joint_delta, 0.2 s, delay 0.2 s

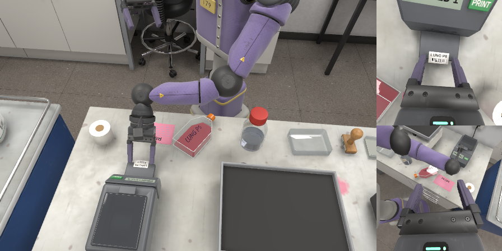R joints 29 53 -15 139 -89 62 -24, 289 -54 283, 28 85 -45, 96 -21 20, 68. L joints 46 12 -55 65 1 -84 -92, 470 143 32, 45 45 -77, 70 -71 0, 50. Torso joints 483. Camera 640 556 733, -39 -47 -79, -77 64 0

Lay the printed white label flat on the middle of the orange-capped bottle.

R500500500500500500500500 L498503500505500497500487
